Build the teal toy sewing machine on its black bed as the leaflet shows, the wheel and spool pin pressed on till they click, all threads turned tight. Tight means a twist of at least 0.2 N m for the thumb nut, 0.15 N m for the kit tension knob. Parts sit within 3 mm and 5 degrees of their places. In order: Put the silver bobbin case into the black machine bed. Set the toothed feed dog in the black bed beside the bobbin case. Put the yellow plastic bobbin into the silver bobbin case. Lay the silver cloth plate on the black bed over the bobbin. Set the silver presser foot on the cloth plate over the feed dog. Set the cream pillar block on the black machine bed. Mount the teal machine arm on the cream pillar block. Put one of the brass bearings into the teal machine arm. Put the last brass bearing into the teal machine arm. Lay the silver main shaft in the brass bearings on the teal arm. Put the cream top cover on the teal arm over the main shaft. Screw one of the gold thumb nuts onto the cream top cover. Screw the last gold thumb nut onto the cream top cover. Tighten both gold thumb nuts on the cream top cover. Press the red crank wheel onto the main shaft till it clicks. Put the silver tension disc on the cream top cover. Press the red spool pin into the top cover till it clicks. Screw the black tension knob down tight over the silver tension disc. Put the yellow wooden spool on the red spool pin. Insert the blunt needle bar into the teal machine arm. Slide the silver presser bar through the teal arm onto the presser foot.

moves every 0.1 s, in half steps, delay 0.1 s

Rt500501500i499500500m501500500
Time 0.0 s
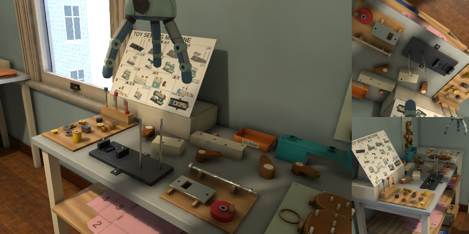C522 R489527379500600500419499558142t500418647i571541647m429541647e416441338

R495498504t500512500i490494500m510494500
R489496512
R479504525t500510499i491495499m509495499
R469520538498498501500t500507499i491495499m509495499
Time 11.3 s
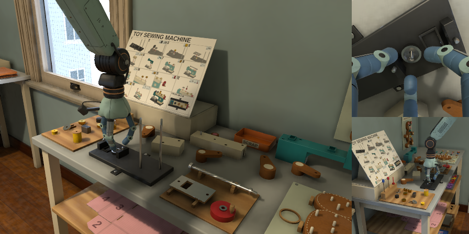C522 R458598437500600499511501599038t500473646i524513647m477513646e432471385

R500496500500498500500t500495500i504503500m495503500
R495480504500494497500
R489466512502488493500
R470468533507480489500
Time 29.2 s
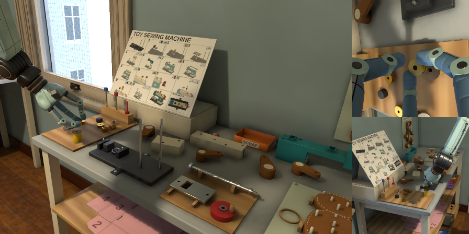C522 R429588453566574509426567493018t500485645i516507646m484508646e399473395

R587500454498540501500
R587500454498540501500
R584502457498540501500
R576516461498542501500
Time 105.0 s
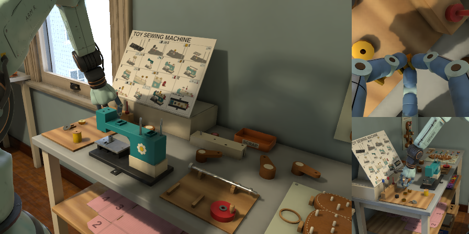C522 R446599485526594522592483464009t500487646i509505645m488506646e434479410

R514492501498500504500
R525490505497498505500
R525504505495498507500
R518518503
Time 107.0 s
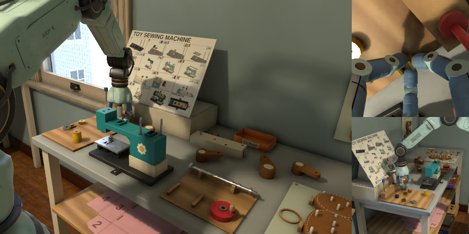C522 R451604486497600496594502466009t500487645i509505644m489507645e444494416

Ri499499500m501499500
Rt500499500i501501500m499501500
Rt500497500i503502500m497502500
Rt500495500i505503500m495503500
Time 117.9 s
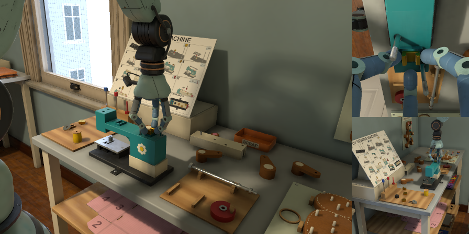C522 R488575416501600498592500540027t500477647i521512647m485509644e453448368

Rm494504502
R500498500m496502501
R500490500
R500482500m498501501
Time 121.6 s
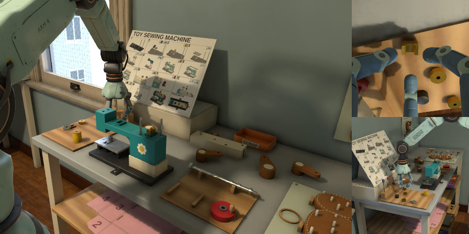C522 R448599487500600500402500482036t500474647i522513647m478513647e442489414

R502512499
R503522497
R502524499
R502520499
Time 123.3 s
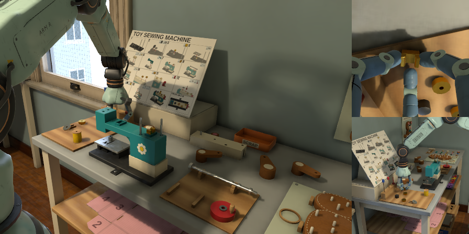C522 R448603487500600500402500482018t500480646i515511646m489506644e442491415

R500476500i497494498
R500476500
R500484500
hold
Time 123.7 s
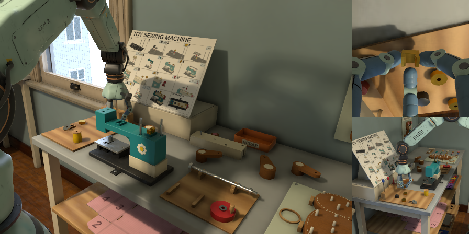C522 R448599487500600500402500482018t500480646i516511646m490506644e442489414

hold
hold
R500478500500504500500
R500456497498514501500i497493498
R502438490497544503500
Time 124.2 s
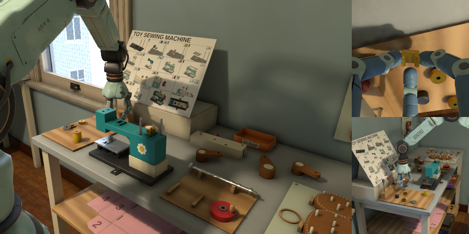C522 R448596487499600500401499485018t500480646i516511646m490506644e442486413

R507432481495576504500
R513430463494592505500
R516432445494596505500
R519440429493592504500
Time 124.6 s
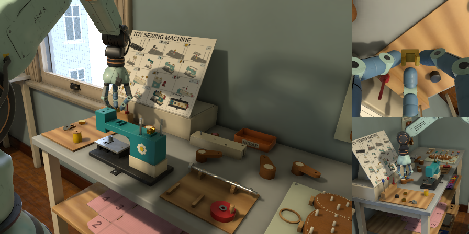C522 R451580479495600498412497548018t500480646i517510646m490506644e444475405

R523446418493590504500
R526452413491594505500
R525456411490594503500
R526458413488594502500
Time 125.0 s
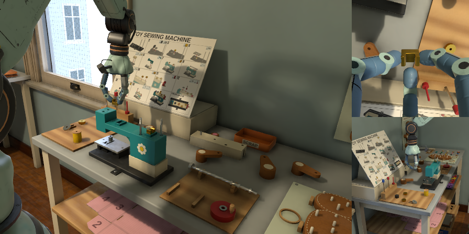C522 R456569461491600497463499593018t500480646i517510646m490506644e446460390

R528456412487596503500
R526458413487594503500
R524464417487594503500
R521482425485596504500
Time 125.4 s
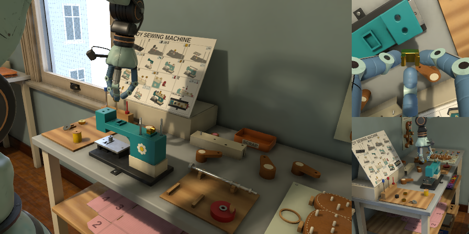C522 R460561444487599497525507597018t500480646i517510646m490506644e447450375

R517506442484594503500
R512536461484590503500
R507556481486580502500
R504560492490548501500
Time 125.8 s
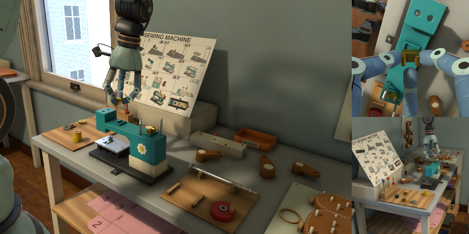C522 R463565433482598497580517558018t500480646i517510646m490506644e449450373

R500548497497516500500
R500526497
R500508500500500500500
hold
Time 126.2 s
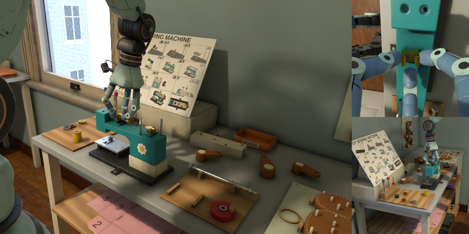C522 R464573432481598496587518546018t500480646i517510646m490506644e451452376

hold
R502498499503502500500
R504498499504506499500
R504500499
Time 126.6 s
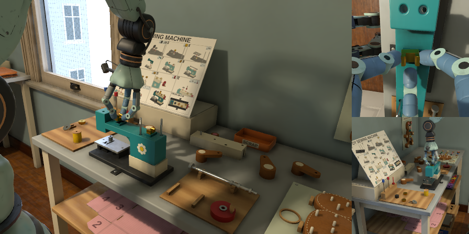C522 R464573432482598498588517544018t500480646i517510646m490506644e451451375

R504504499501502502500
R504506499
R504504499
R504504499
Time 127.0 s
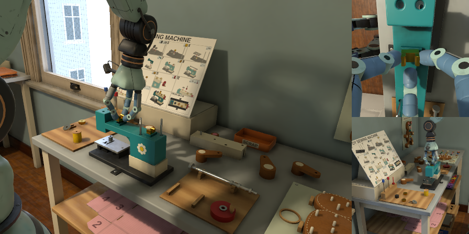C522 R465574432481598499588518543018t500480646i517510646m490506644e451452376

R506504500
hold
R501502502500500497500
R498504501499500493500
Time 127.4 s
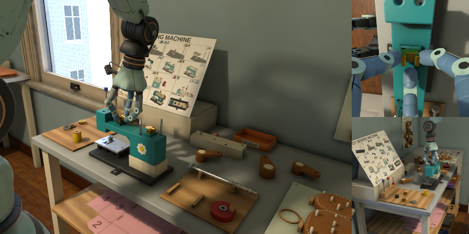C522 R466574432481598499588518543018t500480646i517510646m490506644e452452376

R496502501501500489500
R496500501503500485500
R494500502503500482500
R494500500503500482500
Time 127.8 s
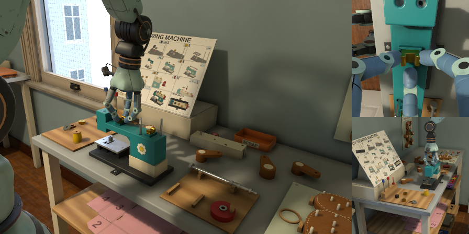C522 R465575432490600500590509543018t500480646i517510646m490506644e449451375

R496500501503500485500
R497498500501500492500
Rt499504499i496493497
R500500500
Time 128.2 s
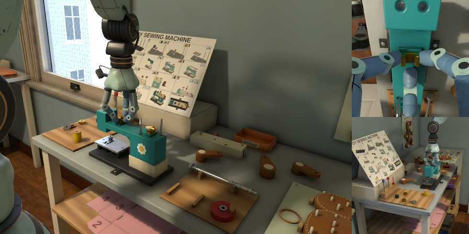C522 R465575432499600501590500543018t500480646i517510646m490506644e447450374

hold
Rt500504499i497495498
Rt500502500i499499500
Rt500499500i501501500m499501500
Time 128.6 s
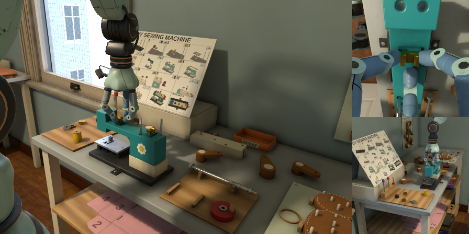C522 R465575432499600501590500543018t500480647i517509646m490506644e447450374

Rt500497499i503502500m497502500
Rt500495499i505502499m495503500
Rt500494500i506503500m491505502
Rt500497500m491505502
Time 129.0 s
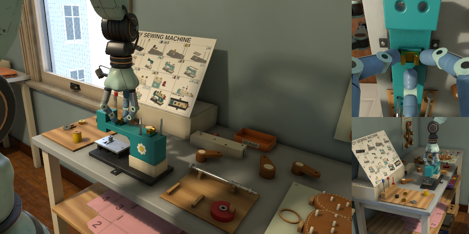C522 R465575433499600501590500543026t500476646i520512646m486508644e447450374

Ri502501501m493504502
R500498500
R500492500m497502501
R500484500
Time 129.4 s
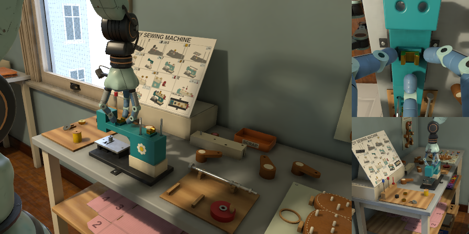C522 R465574432499600501590500543036t500474646i523513647m478513646e447449373

R500478500
R500478500
R500484500
hold
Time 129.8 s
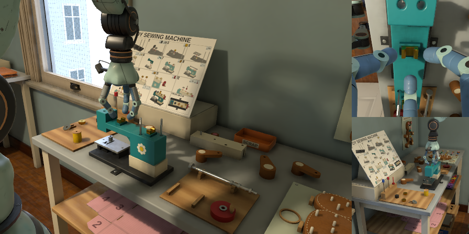C522 R465570433499600501590500543037t500474646i523513647m477514646e446448371

hold
hold
R503478497499496498500i497499499m502499499
R512456495499492498500t500504499i493496498m506496498
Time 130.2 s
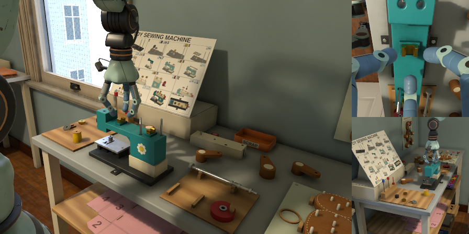C522 R465568432500600501590500544037t500474646i523513647m477513646e445447370

R538446486500488500500t500500501i498499499m501499500
R568452475500484500500t500503499i496497498m504498499
R588468465497482500500t500499501i500500501m499501501
R594488463497484500500t500503499i496498499m504498499
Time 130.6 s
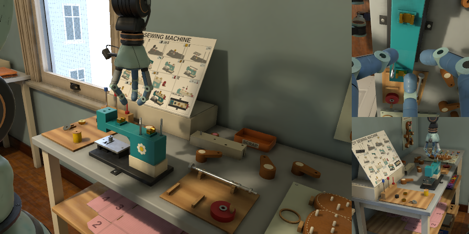C522 R478558428499600501584500554029t500476646i518510645m481511645e446445364

R601498462499486498500t500500501i501501501m500500501
R601500462499486498500t500504499i497498499m505497499
R600500461499484498500t500501500i501500500m500500501
R598500462499484498500t500500501i503501501m498501501
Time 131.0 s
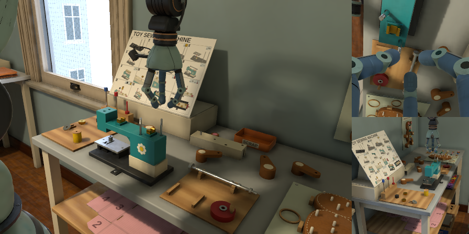C522 R499558419499600500577501563024t500478646i517510645m483510646e453447364

R598502462499484498500
R598502462499484498500
R598506462499484498500
R595516464499484498500
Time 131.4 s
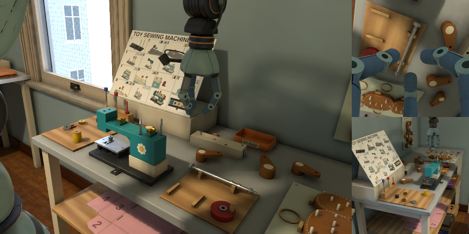C522 R521558411499600500569501572030t500477647i520511646m481511647e463451365

R573546472499482498500
R550576482500482497500
R526596491500488497500
R509602498
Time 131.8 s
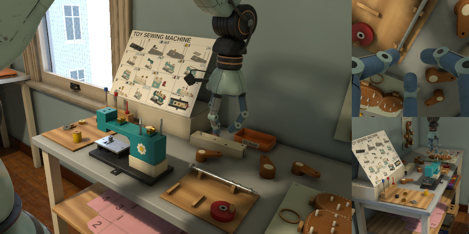C522 R533573406500600500560500580030t500477647i520511646m480511647e475459368

R500602500
R499598498
R499578498
R498554501
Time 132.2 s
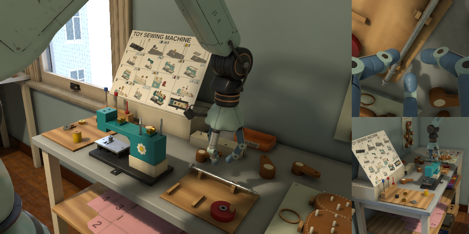C522 R533593406500600499560501580030t500477647i520511646m480511647e483468374

R498528501
hold
hold
hold
R502514499
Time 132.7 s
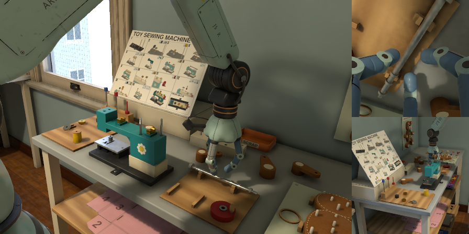C522 R533597406500600500560500580030t500477647i520511646m480511647e484470375

R502530499
R502532499
R500524500
R500514500
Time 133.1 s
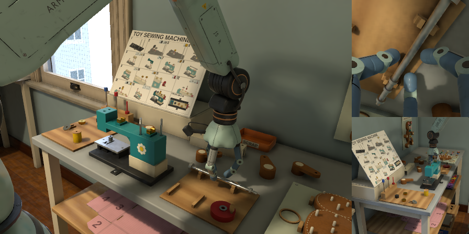C522 R533602406500600499560500580030t500477647i520511646m480511647e486473377

hold
hold
R500500500
Rt500506499i496498500m504497500
hold
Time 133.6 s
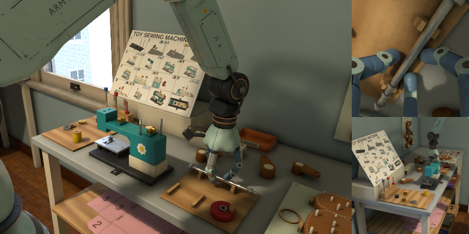C522 R533603406500600500560500580028t500478647i519511646m481511647e486473377

Rt500506500i496498500m505497500
Rt500504500i496498500m505498500
Rt500504500i496498500m505498500
Rt500499500i496498500m505497500
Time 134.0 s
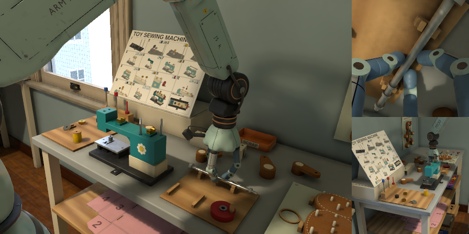C522 R533603406500600500560500580016t500484647i514508646m487508647e486473377

Rt500499500i496498500m505497500
Ri496497500m505496499
Ri496497500m506496499
Ri496497500m505496499
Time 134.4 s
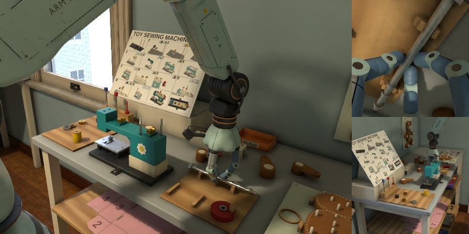C522 R533603406500600500560500580011t500482647i510506647m491506647e486473377

Ri500500499m505496499
Rt500506498i496497497m504496497
Rt500510496i492494495m508494494
Rt500512494i489492493m511492491
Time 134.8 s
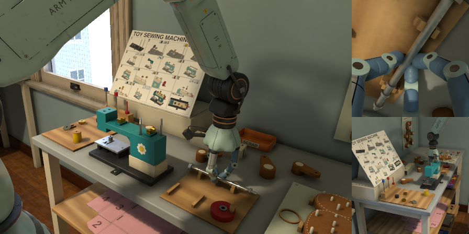C522 R533603406500600500560500580007t500483647i508505646m494505647e487473377

Ri490493494
Rt500511495m510491493
Rm509491493
Ri491493494
R500498500
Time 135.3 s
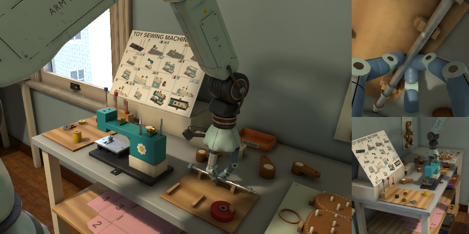C522 R533604406500600500560500580005t500484647i507505645m495505646e487473377

R500492500
R500484500
R500476500
R500474500i492492495
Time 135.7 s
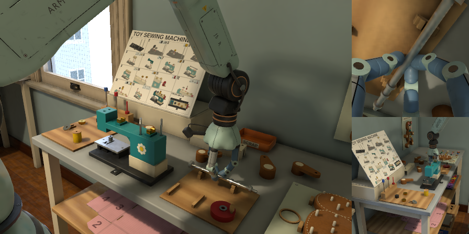C522 R534600406500600500560500580005t500484647i507505645m495505646e485472376

R500482500
hold
Rm508491494
hold
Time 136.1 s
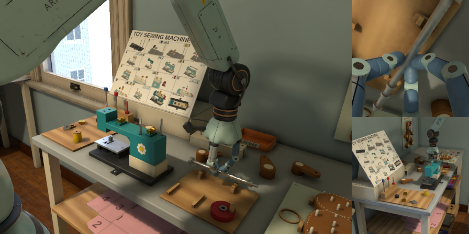C522 R534598406500600500560500580005t500483647i507504645m495504646e485471375

R500496500
R500476500i490494494m511493493
R499450498
R499424498
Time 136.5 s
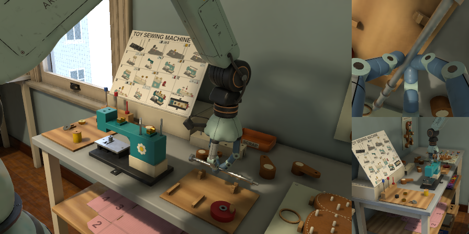C522 R534593406500600500560500580005t500484647i507505645m495505646e482468374

R497404500
R497396500
R494396502
R472408510
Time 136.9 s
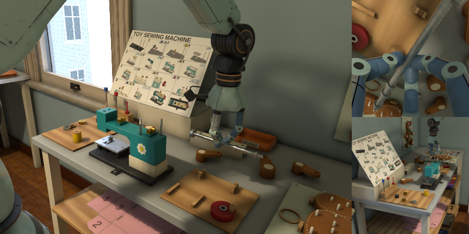C522 R533572406501600500560500580005t500484647i507505645m495505646e474458368

R444422521
R419450528
R408476533
R402492535
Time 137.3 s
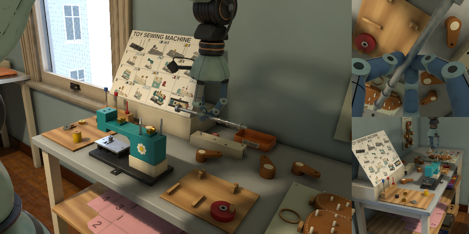C522 R517560412501600500560500580005t500484647i507505645m495505646e461450365

R400498537
R399500535501500504500
R397500536
R399500535
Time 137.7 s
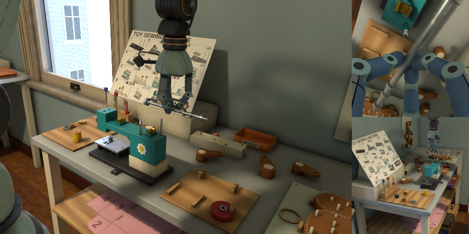C522 R495560420500600500560500580005t500484647i507505645m495505646e452446364

R400508534501500502500
R414530531
R432552525m510491493
R465558514
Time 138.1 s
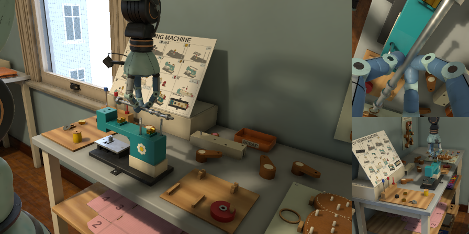C522 R476566426500600500560500580005t500484647i506505645m495505646e448446367

R487550506
R498528501m511492493
R500508500501500502500
hold
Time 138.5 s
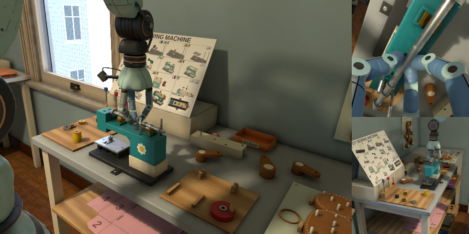C522 R475573427499600500560500580005t500484647i506505645m495505646e449449371

hold
R503500500499500498500
R504500499497498497500
R504502499
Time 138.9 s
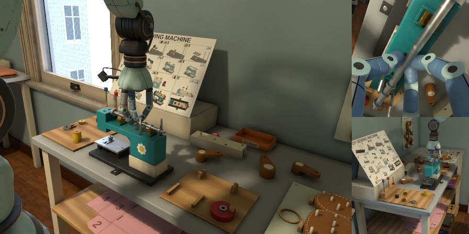C522 R475573427500600499560500580005t500484647i506505645m495505646e449449371

R506504498
R505504496
R505504496
R503504497
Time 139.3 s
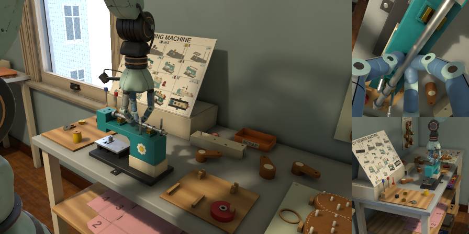C522 R476574426500600499559500580005t500484647i506505645m495505646e450449371

R503502497
R503502497
R502502499
R502502499
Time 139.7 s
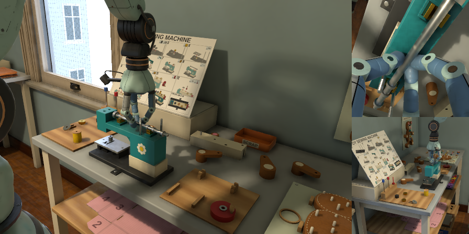C522 R477575425500600499559500580005t500484647i506505645m495505646e450449371

R502502499
R500502500
R497502503
R497502503
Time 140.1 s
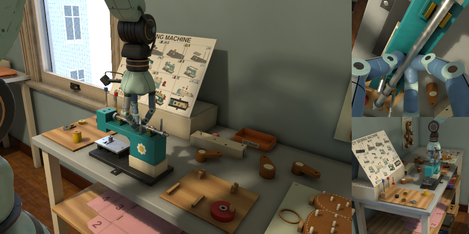C522 R477575426500600499559500580005t500484647i506505645m495505646e450450372

hold
R500500500
R500500500
hold
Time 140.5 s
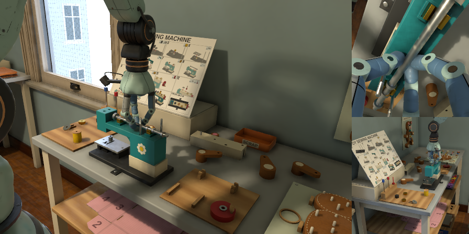C522 R477575426500600499559500580005t500484647i506505645m495505646e450450372

hold
R501500502t500506498i495497497m506496497
Rt500501500i499500500m501500500
R501500502t500498500i502501500m498501500
Rt500496500i503502500m496502500
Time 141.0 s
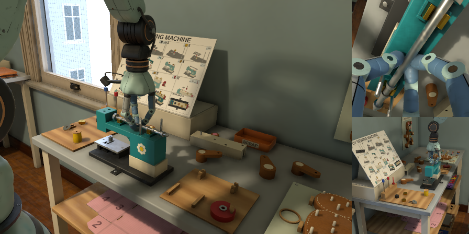C522 R477576426500600499559500580007t500482648i507505646m494505647e451450372

Rt500491499i510505500m488506500
R500498500t500492499i510505501m488506500
R500492500t500498499i508504501m491504500
R500482500t500503500i505502501
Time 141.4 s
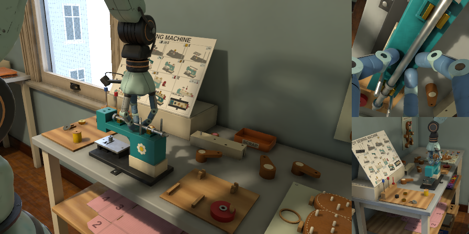C522 R477575426500600499559500580027t500474647i516510646m484510646e450450372

R500476500
R500478500m499500500
R500486500
hold
